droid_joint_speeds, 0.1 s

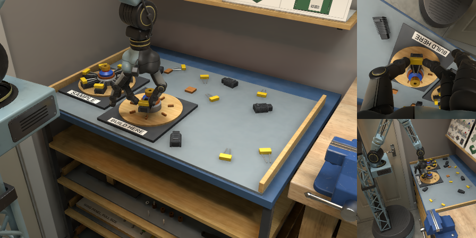R joints 25 27 3 135 -5 18 -125, 478 -169 115, 0 0 -100, -32 95 0, 30, tips 0 -28 175, 30 94 176, 0 25 178, -30 95 176. Torso joints 658. Camera -413 -760 718, 75 39 -54, 46 -89 0

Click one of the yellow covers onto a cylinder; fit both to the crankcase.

[0.01, 0.20, -0.02, 0.02, -0.08, -0.23, -0.03, 0.90, 0.000, 0.000, 0.000, 0.000, 0.000, 0.000, 0.000, 0.000, 0.000, 0.000, 0.000, 0.000, 0.000]
